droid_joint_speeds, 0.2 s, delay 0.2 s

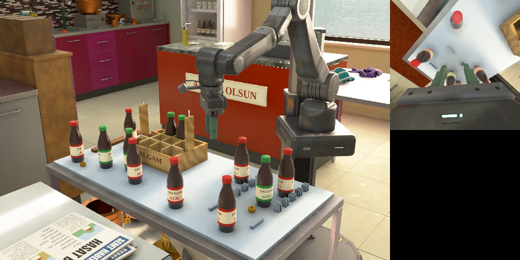R joints 43 47 57 0 76 38, 468 -473 266, 0 0 -100, -99 -16 0, 43. Torso joints 499. Base. Camera 1703 -574 724, -94 4 -34, 5 100 -2

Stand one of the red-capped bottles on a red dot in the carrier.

[-0.27, 0.33, -0.57, 0.01, 0.21, 0.03, 0.61, 0.000, 0.000, 0.000, 0.00]
